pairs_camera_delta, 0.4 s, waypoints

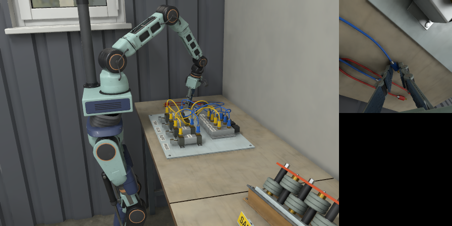R 112 -54 1895, -22 87 43, -43 31 -85, 19. Base. Camera 1454, -3 -94 -33

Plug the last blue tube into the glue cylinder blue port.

position x=+4 y=+1 z=-2 rotation rx=+6.3 ry=-4.4 rz=+12.0 | base forward=+0 left=+0 turn_left=+0.0
